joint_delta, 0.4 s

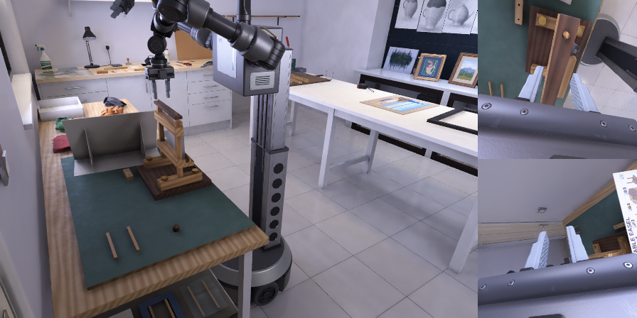R joints 118 60 -68 104 -69 19 -9, 554 -283 715, 60 62 -51, -1 -63 -78, 30. L joints 118 -2 -108 106 -64 22 -66, 433 -10 393, 1 0 -100, -99 -10 -1, 44. Torso joints 919. Base. Camera 712 1338 736, -39 -81 -43, -90 43 1

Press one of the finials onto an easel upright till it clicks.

L511502508498495515498500 B500500500
